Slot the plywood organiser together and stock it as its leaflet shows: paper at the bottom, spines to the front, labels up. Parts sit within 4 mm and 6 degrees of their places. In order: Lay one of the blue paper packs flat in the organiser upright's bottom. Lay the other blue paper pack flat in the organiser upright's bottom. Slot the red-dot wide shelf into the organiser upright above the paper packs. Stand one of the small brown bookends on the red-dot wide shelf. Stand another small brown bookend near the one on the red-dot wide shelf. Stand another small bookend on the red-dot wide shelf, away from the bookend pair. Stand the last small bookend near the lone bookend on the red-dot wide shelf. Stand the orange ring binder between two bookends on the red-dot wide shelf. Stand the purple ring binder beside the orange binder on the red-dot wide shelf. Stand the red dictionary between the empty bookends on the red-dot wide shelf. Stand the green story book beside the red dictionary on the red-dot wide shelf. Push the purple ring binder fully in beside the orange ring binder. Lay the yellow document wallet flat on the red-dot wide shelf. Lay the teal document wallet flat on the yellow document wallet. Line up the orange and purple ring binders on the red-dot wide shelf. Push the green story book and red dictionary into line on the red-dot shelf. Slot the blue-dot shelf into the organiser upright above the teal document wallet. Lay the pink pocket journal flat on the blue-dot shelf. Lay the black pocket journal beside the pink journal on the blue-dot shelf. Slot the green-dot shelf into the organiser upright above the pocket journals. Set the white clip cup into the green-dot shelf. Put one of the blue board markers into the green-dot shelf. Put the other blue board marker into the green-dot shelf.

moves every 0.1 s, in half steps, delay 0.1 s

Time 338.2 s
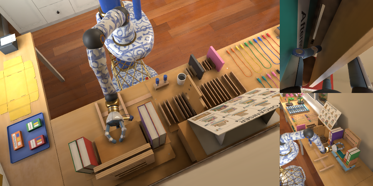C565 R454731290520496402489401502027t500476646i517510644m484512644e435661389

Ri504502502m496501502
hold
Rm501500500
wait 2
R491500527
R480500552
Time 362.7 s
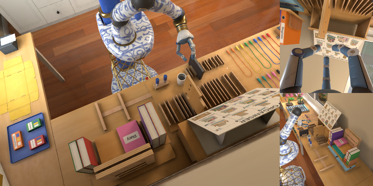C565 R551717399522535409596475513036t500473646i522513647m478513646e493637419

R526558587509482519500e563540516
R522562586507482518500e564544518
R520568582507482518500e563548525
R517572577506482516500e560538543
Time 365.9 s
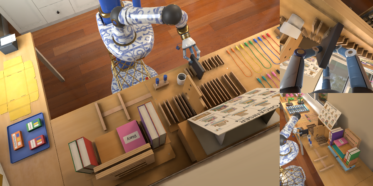C565 R567765425534553422592501540024t500479646i517510645m483510645e525668426

Rt500518491i478487486m522487487
Rt500521489i478486485m522486485
Rt500523488i484486489m515487489
Rt500524487i488487491m511487491
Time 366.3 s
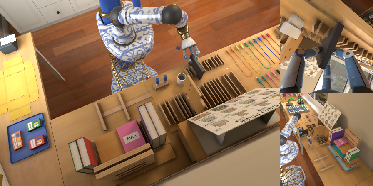C565 R567765425533553422592501540009t500481645i506507641m494507641e525668426

Ri489486491
Rt500523488m511486491
Ri490485490m511485490
hold
Rt500523487i490484490m510485490
hold
R500496500i491484491m509484491
R500478500
R500456500i492483491m508484491
R499444502
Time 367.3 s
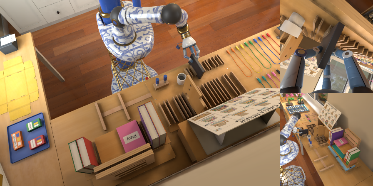C565 R567762425533553422592501540009t500481646i506507642m493507642e524667426

R499440502e475456498
R500446500i494483491m507484491e476462496
R501456498
R502474501
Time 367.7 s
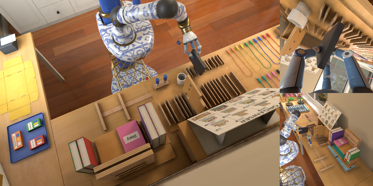C565 R567751425533554423592501540009t500481646i506506642m493507642e519658426

Rt500524486i495483492m506483492
hold
Rt500525486i496483493m505483492
hold
Ri497483494m504483493
hold
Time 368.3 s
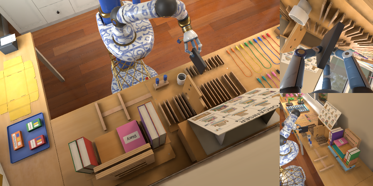C565 R567749425533554422592501540009t500480646i506506642m493506642e517655426

hold
R497478481496502494500
R497454462493504486500
R494436441489508480500
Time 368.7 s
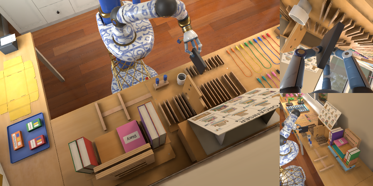C565 R567747424534552422592500540009t500480646i506506642m493506642e517654426

R493430430486510477500e457462484
R490428422486510472500
R487428418485510470500t500526485i498483494m503482493
R485428418485510470500
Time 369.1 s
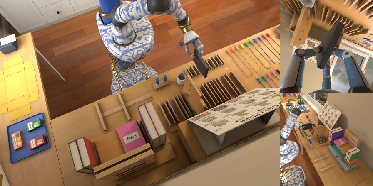C565 R566733410536540416593488535009t500480646i506506642m493506642e507646423

R480430418485510470500
R476432418484510467500e457476484
R472432418484510467500
R468434417484508467500
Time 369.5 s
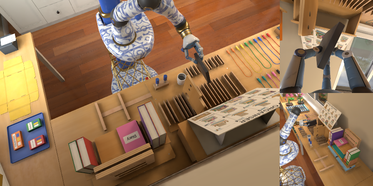C565 R563720394537525411591473531009t500480646i506506642m493506643e497639421

R463436417484506465500
R456440419485504463500
R454442420485504463500e455488483
R448444422484502465500e452490480
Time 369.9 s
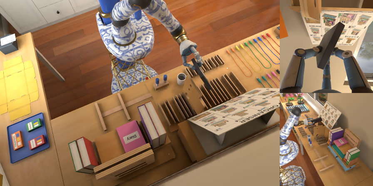C565 R554704374536503407582451530009t500480646i506506642m493506643e488634419

R441448423486500466500
R433450426487496464500
R430452429487494464500
R425456431489490465500
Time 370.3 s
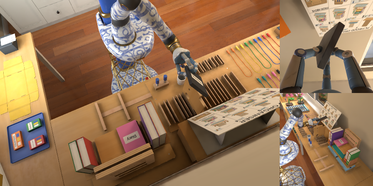C565 R542692358535485408567435536009t500480646i506506642m493506643e477632416

R420460433491488466500t500527484i499483494m503483493e439494485
R411466438494486467500e434496487
R407472443496484468500
R404476449498480469500t500523488i484488486m517489486
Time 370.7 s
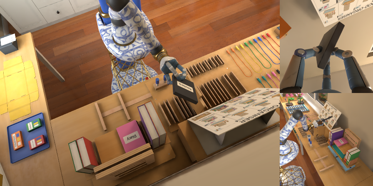C565 R525684344537471412545423545009t500480646i506506642m493506643e465630413

R401480452500478470500
R397484456504476471500
R395490462507476473500i485487487m515488487
R395494466510474476500
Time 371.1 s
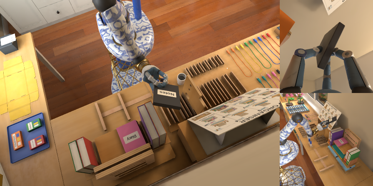C565 R505679334543463418520415549009t500481646i505507642m494507642e451630413

R394500468513472479500
R391508469516472483500
R392514472520472484500i486487488m514487488e434514502
R394522473523474488500e436518501
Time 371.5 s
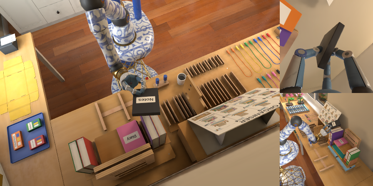C565 R485679328552463423499410543009t500481646i505507642m494507642e438631414

R394526473523476492500
R398536474522478499500
R401542473523480501500
R404550470524484506500
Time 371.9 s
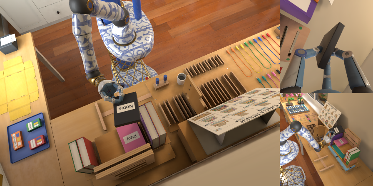C565 R461686322565472429485404524008t500481646i505507642m494507642e426636413

R409554468520488509500
R416560467518490510500
R422566465517490511500
R430570464512492514500
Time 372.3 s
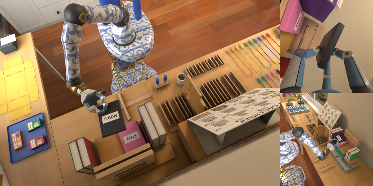C565 R442698316573487433489401507008t500481646i505507642m494507642e417645408

R442568462507494514500i486486488m513486488
R458558467502496512500
R473542476499498508500
R488522488
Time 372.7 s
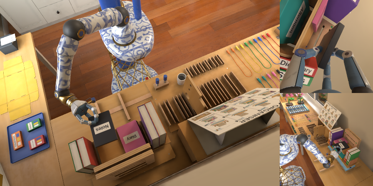C565 R429713308578498438498400500008t500481646i505507642m494507642e411660401

hold
hold
R500496500500500500500
R500498500i487485488
